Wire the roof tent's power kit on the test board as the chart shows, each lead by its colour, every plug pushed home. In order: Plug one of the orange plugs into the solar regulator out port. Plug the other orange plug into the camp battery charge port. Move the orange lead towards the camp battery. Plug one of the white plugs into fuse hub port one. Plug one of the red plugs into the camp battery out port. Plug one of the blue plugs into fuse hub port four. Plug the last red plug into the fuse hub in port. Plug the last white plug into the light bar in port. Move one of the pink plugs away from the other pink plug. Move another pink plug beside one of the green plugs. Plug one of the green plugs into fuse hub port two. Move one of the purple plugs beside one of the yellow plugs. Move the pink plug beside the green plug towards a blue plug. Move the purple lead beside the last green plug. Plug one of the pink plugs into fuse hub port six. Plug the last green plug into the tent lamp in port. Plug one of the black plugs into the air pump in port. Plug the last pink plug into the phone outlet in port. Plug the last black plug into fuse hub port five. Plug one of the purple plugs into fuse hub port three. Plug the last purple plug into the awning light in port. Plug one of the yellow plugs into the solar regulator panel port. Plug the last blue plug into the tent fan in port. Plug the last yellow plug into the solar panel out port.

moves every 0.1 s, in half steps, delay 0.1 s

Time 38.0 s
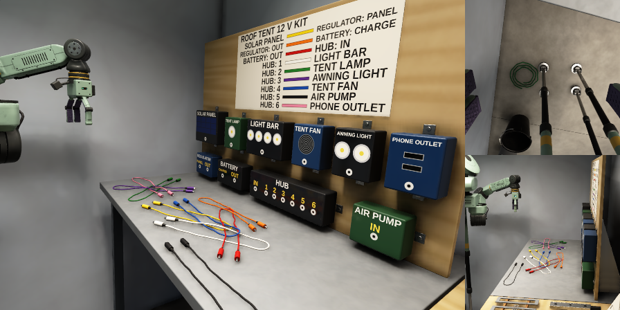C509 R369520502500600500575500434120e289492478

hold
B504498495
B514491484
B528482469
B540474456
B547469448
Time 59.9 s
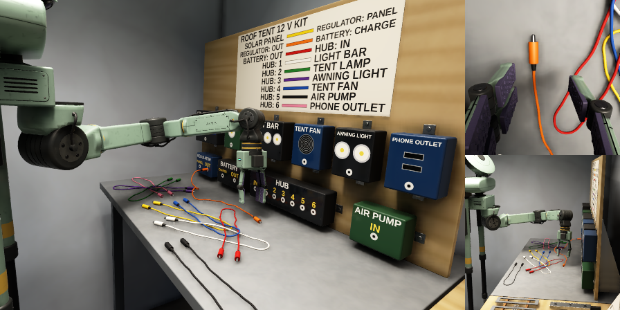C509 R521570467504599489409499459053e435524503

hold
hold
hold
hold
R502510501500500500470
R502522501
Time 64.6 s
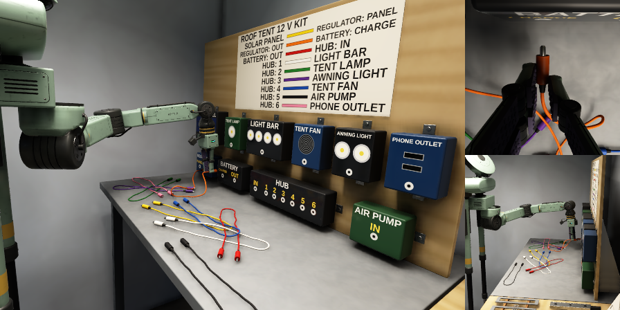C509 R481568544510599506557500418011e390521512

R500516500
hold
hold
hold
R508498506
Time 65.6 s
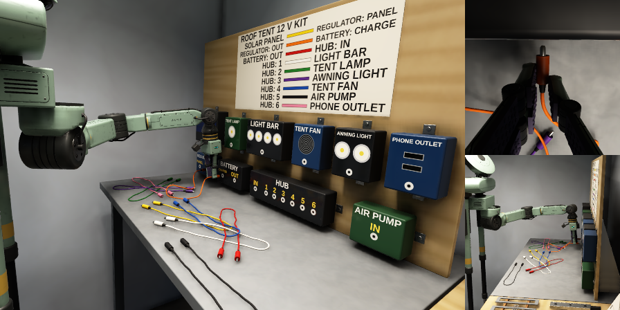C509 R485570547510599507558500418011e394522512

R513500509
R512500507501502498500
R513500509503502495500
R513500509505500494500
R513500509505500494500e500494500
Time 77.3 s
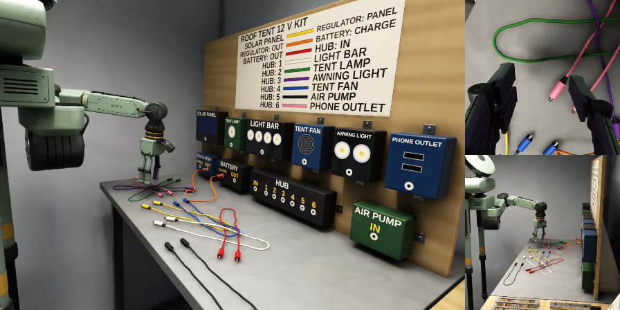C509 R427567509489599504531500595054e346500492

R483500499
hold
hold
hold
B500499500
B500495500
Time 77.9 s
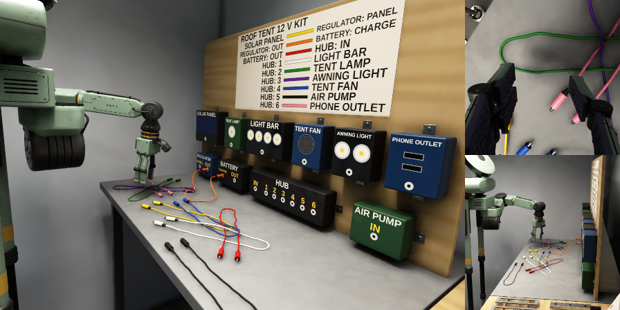C509 R424567509488599504528500596054e343500490

B500489500
B500483500
B500477500
B500472501
B500467501
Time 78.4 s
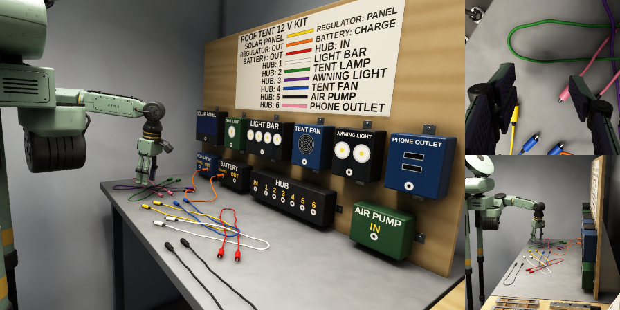C509 R428567503488599504528500596054e348500482

B501464500
B501460500
B501458500
B500457501
B500456501
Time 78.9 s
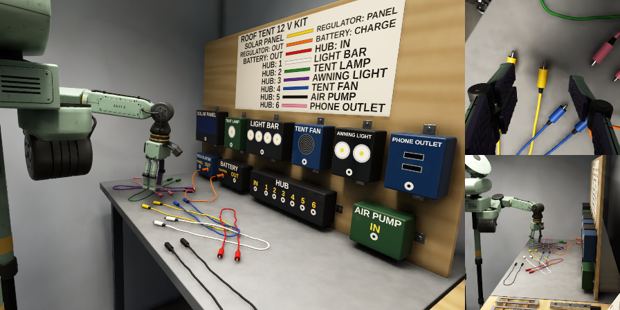C509 R440567487488599504528500596054e360500465

B500456501
B501456500
B501458500
B501461500
B500465500
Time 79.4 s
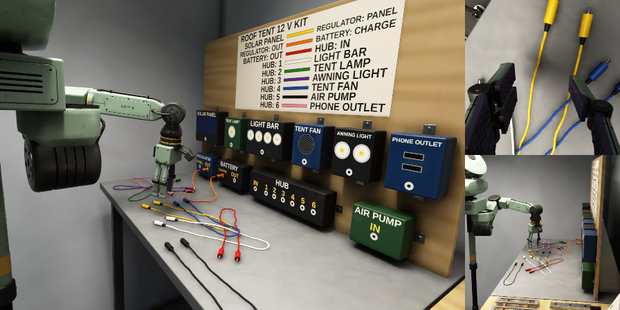C509 R453567469488599504528500596054e373500448

B500469500
B500473501
B501478501
B501484500
B500490500
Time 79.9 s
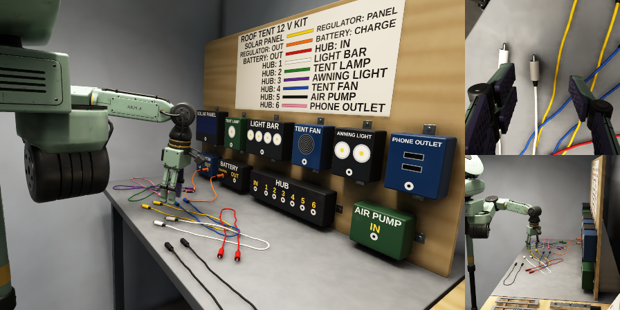C509 R461567458488599504528500596054e379500438

hold
hold
hold
hold
hold
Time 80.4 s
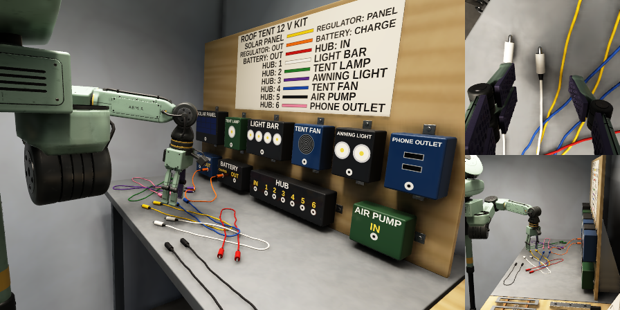C509 R462567456488599504528500596054e381500436

R502508499500498500470
R503520497
R505534496500494500500
R505542496500492500500
R503546497500492500500
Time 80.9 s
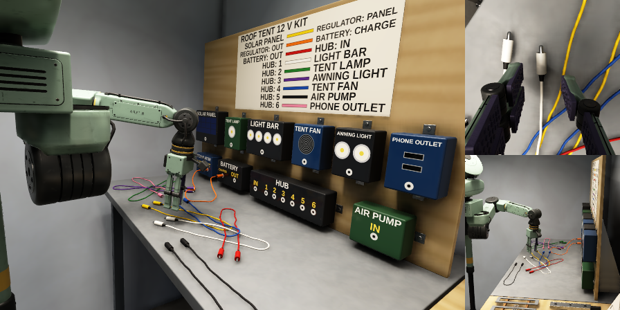C509 R463572455488599503525500597034e381501437

R504542499500494500500
R502536499
R500528500
R499518498
R502510499499500498476
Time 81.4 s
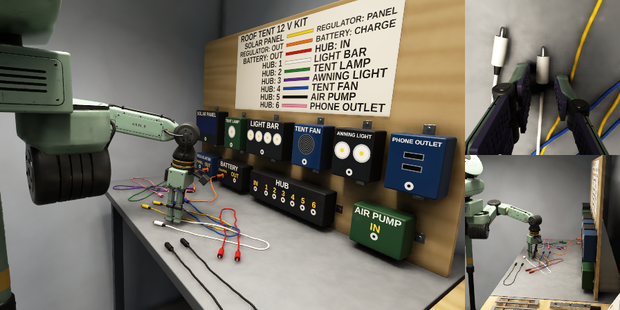C509 R463582455488599503521500598024e382507440

R502504499
R500502500500500500500
hold
hold
hold
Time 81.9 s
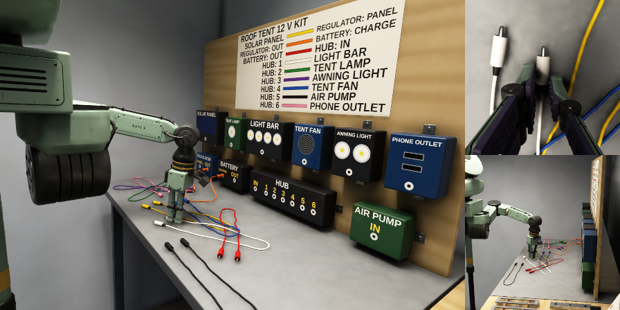C509 R463582455488599502521500598012e382507440

hold
hold
hold
hold
R500484500e501484496
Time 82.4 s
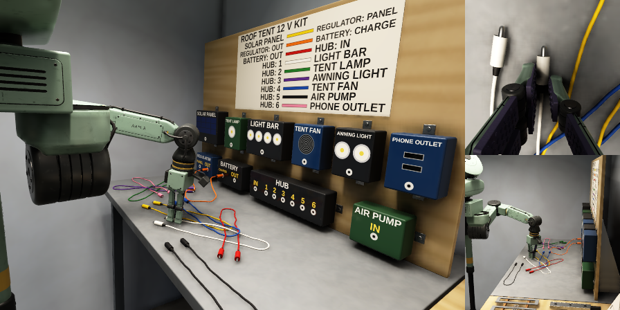C509 R463583455488599502521500598011e382507440

R500464500500504500500
R505442503500522500500
R510432505500542500500
R523434514500556500500
R537446518500562500500
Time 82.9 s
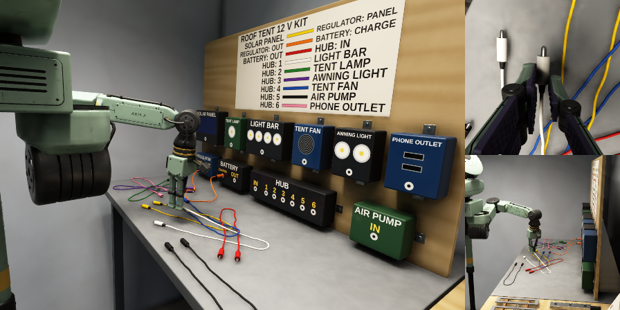C509 R466569456490599506546500589011e383502439

R546464522500564500500e538496522
R551476524500566500500e538500524
R551484524500566500500
R551490524500566500500
R551496524502564499500
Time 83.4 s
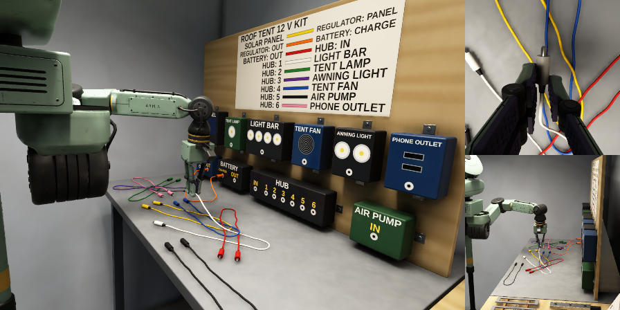C509 R478562462494599510587500549011e392503445

R551500524502564499500e532516522
R551502523500564500500e533516521
R549502523500566500500e533518519
R551502524499566498500e533522519
R551502524501566498500e532520517
